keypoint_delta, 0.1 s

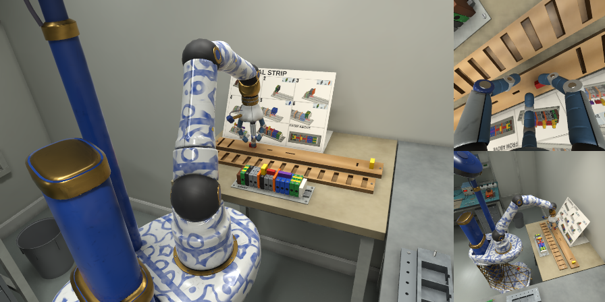R 41 609 1086, 0 100 -1, -6 1 100, 36, tips 0 -26 147, 22 13 146, -22 13 147. Base. Camera 675, -5 51 86, 100 9 0

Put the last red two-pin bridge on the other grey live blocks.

R498511527498502499499500508t500500500i500500500m499500500 B500500500
